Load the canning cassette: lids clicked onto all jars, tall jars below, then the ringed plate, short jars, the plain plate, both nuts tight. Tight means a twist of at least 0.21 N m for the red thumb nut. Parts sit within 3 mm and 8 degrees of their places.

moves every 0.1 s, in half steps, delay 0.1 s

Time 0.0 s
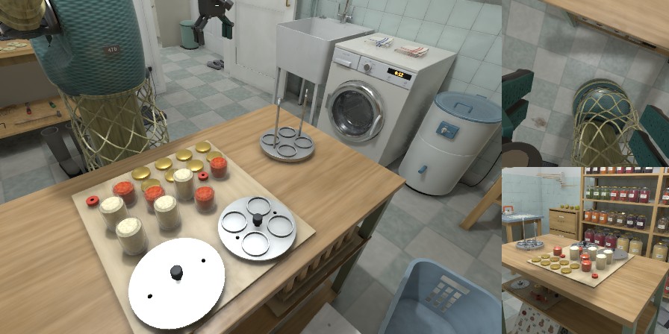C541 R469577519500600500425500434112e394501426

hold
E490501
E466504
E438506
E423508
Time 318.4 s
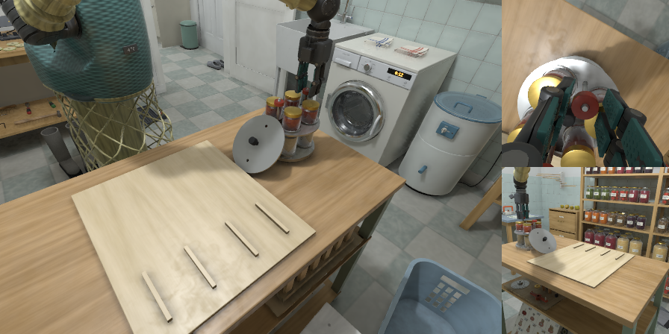C541 R549592454500600500575500434035e434497441

hold
hold
R501502498500498500500
R501500498500472500492
R501500498500430500500
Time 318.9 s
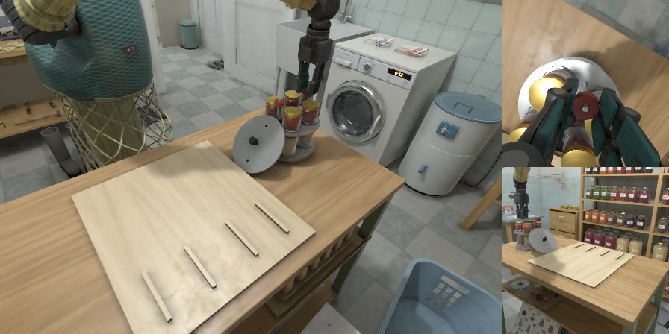C541 R548592455500600500577500437027e434498441

R501500498500402500500
R501500498500394500500e498524472
R501500498500392500500
R501500498500392500500
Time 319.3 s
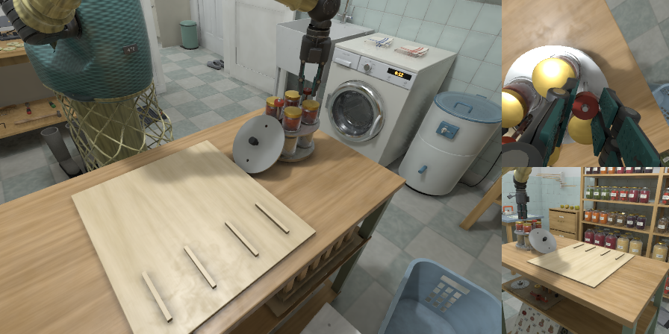C541 R548592455500600500600500502027e434503434

R501500498500394500500
R501500498500394500500
R501500498500392500500
R501500498500392500500e498524480
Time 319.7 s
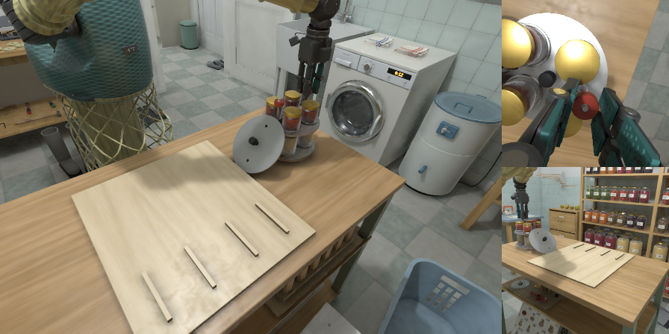C541 R548592454500600500568500573027e434509428

R501500498500394500500
R503500500500394500500
R503498500500392500500
R503498500500392500500
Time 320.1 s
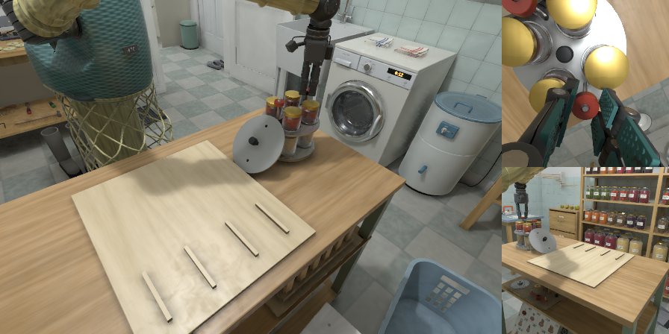C541 R548592454500600500495500600027e434515424

R503498500500394500500
R503498500500394500500
R503498500500394500500e501518490
R502498501500394500500
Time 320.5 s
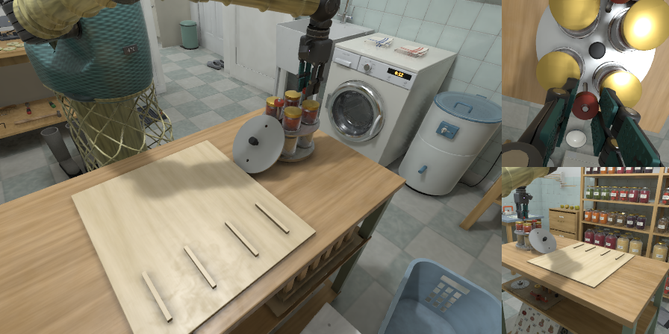C541 R548592454500600500425500566027e434520421

R502498501500392500500
R502498501500392500500
R502500501500394500500
R502500501500394500500
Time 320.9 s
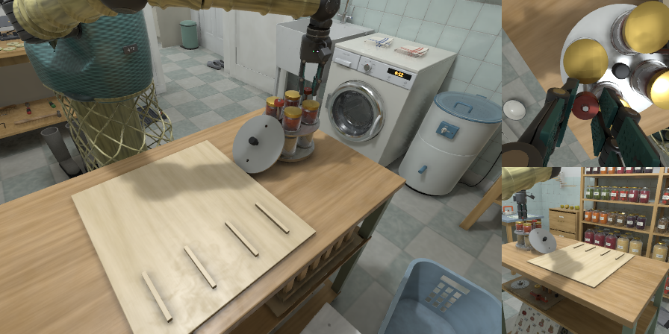C541 R548592454500600500400500492027e434524419

R502500501500394500500
R500500500500394500500
R500498500500396500500
R500498500500398500500
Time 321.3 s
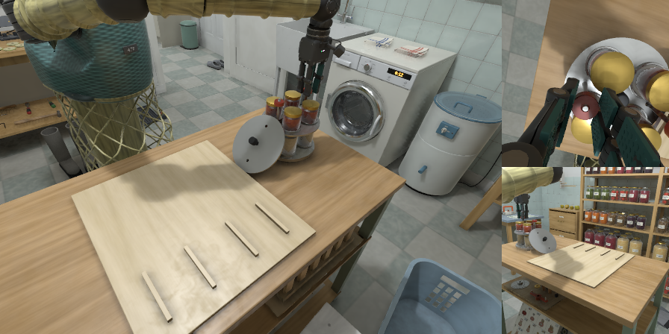C541 R548592454500600500437500423027e434528418

R500500500500410500500
R502500501500426500500
R502500501500450500500
R500500500500478500500
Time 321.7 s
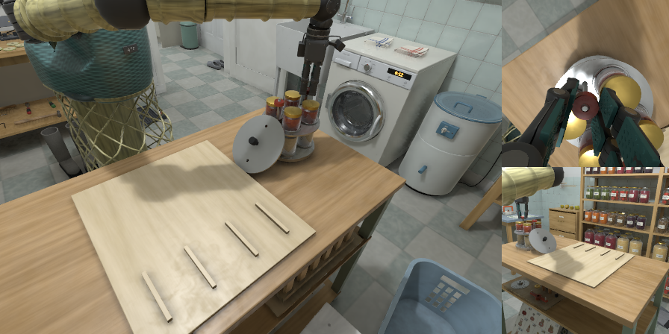C541 R548592454500600500494500400027e434531417

hold
hold
hold
R502494501
R502490501
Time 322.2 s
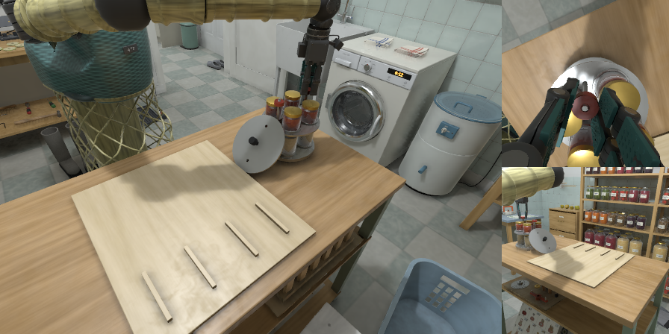C541 R548592454500600500499500400027e434531417

R500488500
hold
hold
hold
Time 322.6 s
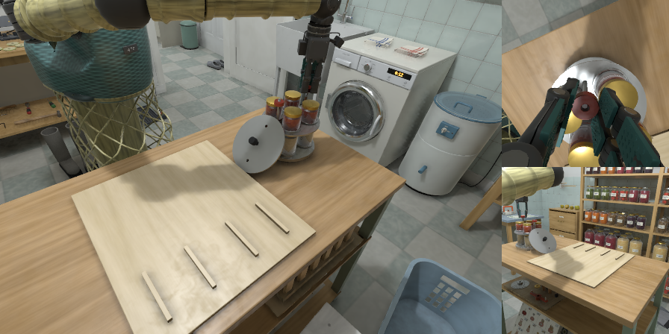C541 R549590454500600500499500400027e434530417

R499486502
R499470502
R490456499500506500500
R478454495500512500500
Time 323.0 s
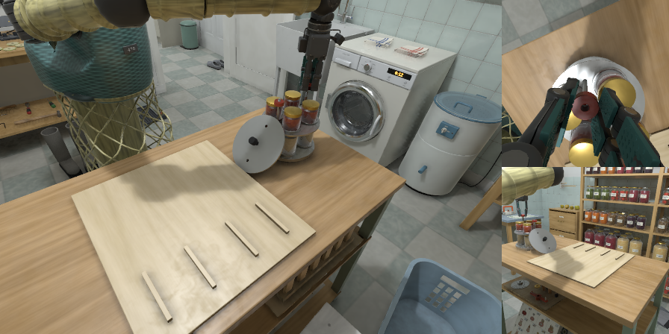C541 R548586454500600500498500400027e433527417

R457468490500522500500e465468468
R438484484500532500500e449466452
R430498481500538500500e444476445
R429508479502538501500
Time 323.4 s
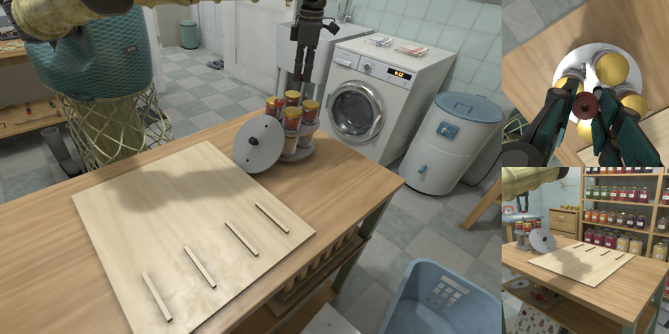C541 R538580452501600499479500402027e424521408

R429516482502538501500
R429520482502538501500
R429520482500540503500
R429518482502540501500
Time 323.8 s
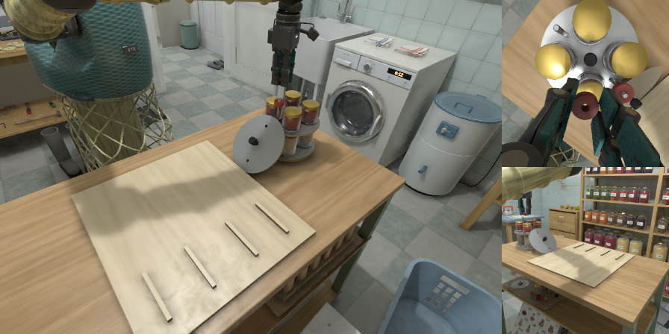C541 R523584448501600499452500412027e412518397

R429520482502538501500
R429520482502538501500
R430520481500538503500
R430518481500538503500
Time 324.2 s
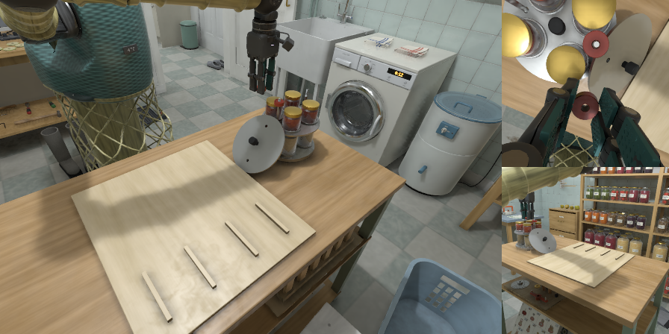C541 R507588444501600500429500430027e399517388

R430518483502538501500
R430520483502538501500
R429520482500538500500
R430518483500538500500
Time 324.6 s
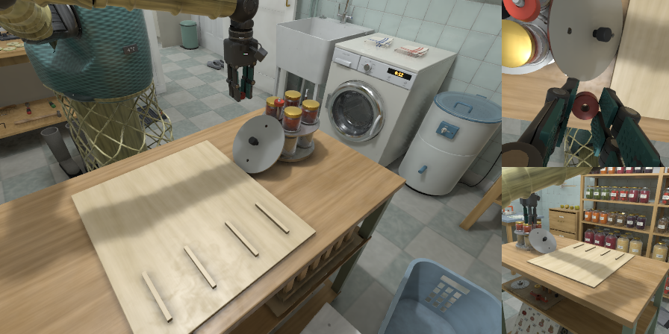C541 R492592440500600500412500453027e386515381

R430518483500538503500
R432522482500538503500
R430532481500538500500
R432544482500538500500
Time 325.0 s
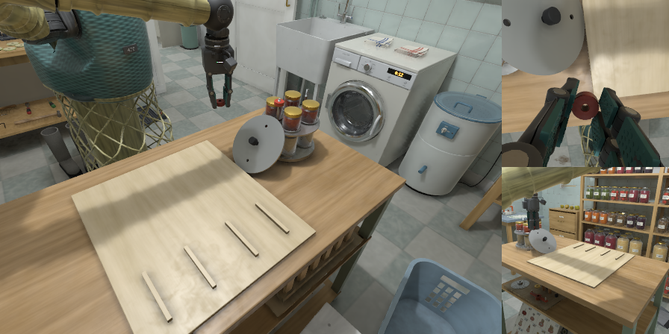C541 R477597436500600500402500481027e373515376

R439568485502532501500
R452588489502526501500e474542478
R470602493502516501500e494550482
R487602497500508500500e512546489
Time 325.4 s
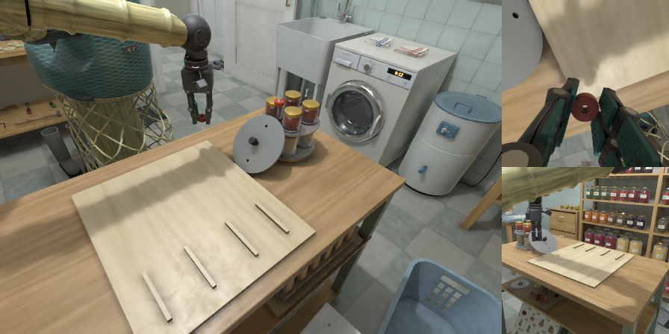C541 R464614433500600500400500503027e367523371

R497582500e517536496
R499560502e514528499
R500540500e510522498
R500530500
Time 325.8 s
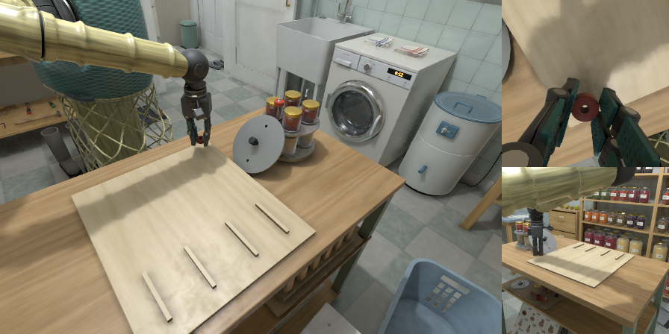C541 R463630433500600500400500505027e370529370

R502526501
R500522503
R502512501
hold
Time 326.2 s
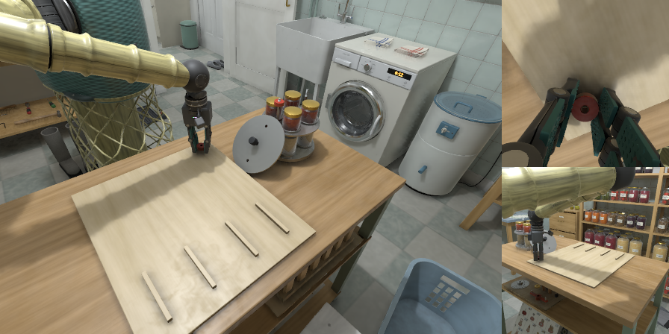C541 R463636433500600500400500505027e372532370

hold
R499498502
R499500502500500500513
hold
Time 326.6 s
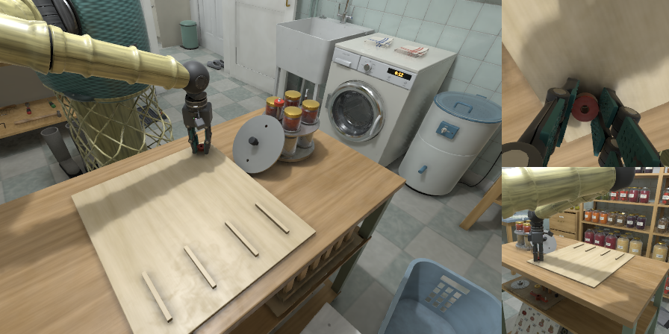C541 R463636433500600500400500505031e371532370

hold
hold
R502494501
R502474501
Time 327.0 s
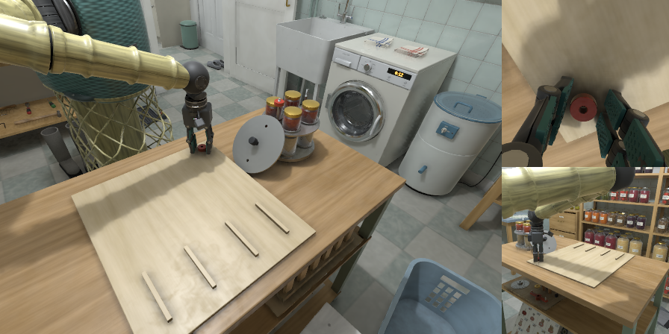C541 R463636433500600500400500505040e371531370

R502450501500502500500
R510424501500510500500
R520410501499518502496
R534414503499528502500e510464513
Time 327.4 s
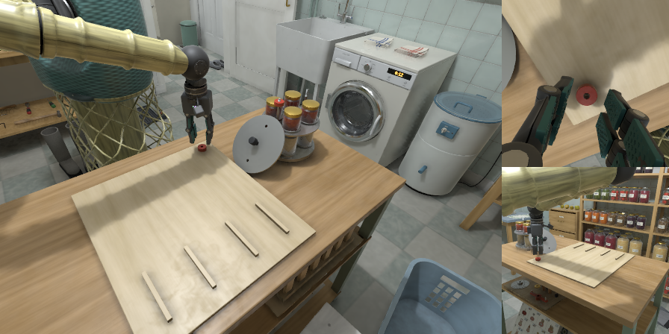C541 R466621432500600500401500512039e370523372

R541430503500534500500e520472517
R543450502500536500500
R543460502500538500500
R543468505500538500500
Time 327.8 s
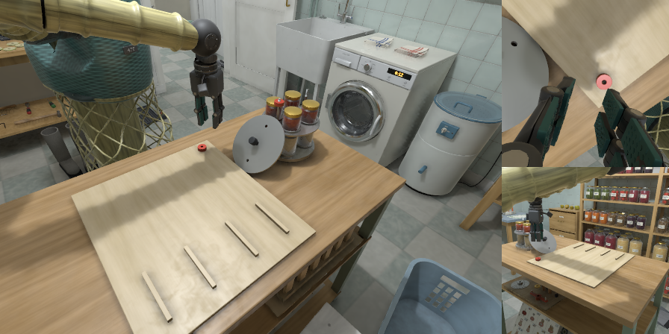C541 R475608433500600500408500538036e375517375

R543472502500536500500
R543476502500536500500
R543478502500538500500
R541478503500538500500
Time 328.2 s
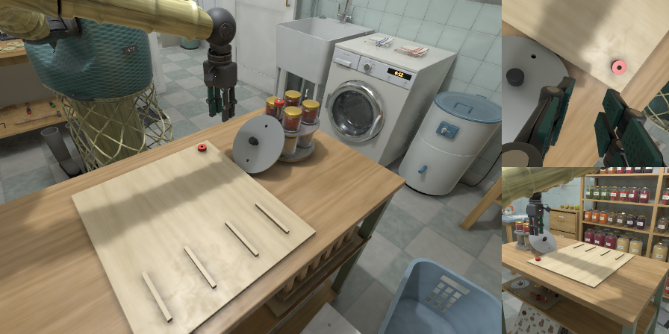C541 R484603433500600500422500563036e381514380

R541478503500536500500
R543478502498536499500
R544478503498536499500
R543478505500536500500
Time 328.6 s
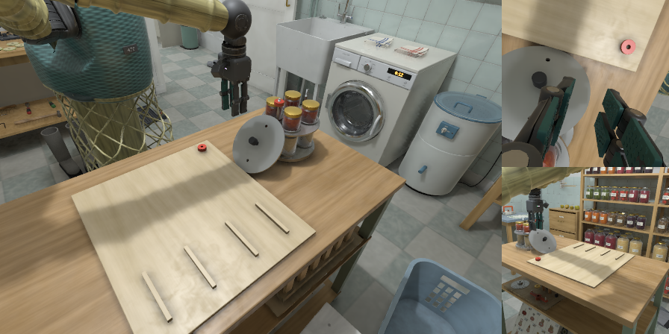C541 R493598434500600500442500582036e388510385

R544478503500536500500
R543478502498538499500
R543476502498538499500
R541476503501536498500
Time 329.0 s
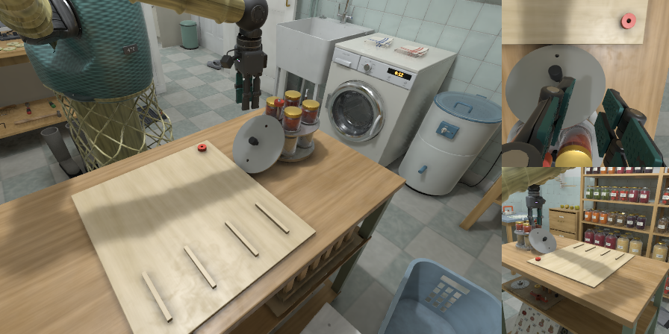C541 R503593434499600500468500595036e395507390

R541478503501536498500
R543480502498536499500
R543480505498536499500
R543480505500536500500
